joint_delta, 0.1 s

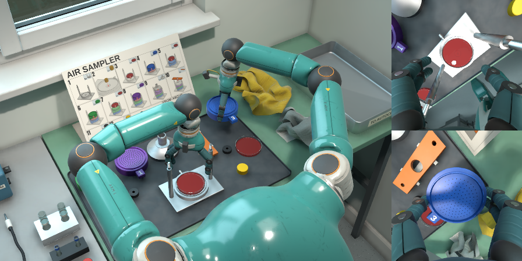R joints 104 68 -76 74 99 -82 71, 617 -294 97, 8 9 -99, 76 -65 0, 100, tips 0 -60 146, 12 57 147, -12 57 147. L joints 115 32 -73 97 -84 92 -47, 426 -50 114, 0 1 -100, -74 -68 -1, 95, tips 0 56 145, 12 -55 147, -12 -55 147. Torso joints 416. Base. Camera -433 431 1222, 62 -36 -70, -52 -85 -1

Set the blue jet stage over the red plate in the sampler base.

R545518490582518479574485t500519501i500484501m500484501 L511555524556521519482503t500501500i500498500m500498500
